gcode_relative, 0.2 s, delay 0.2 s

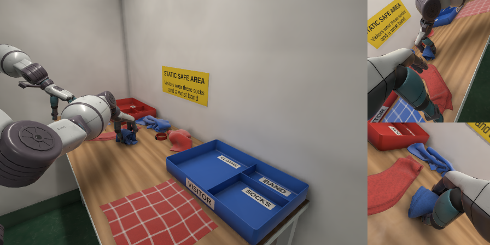R 677 61 23, 0 0 -100, 94 34 0, 22, tips 21 34 153, 30 76 155, 6 78 155. L 451 252 131, 7 -5 -100, -82 57 -8, 119, tips 21 14 152, 30 -130 153, 6 -130 154. Base. Camera 382 -884 477, 54 76 -36, 82 -57 1

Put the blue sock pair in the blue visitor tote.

T1 G91 G1 X1.0 Y0.6 Z-0.1 A0.0 B0.0 C0.0 S7.2
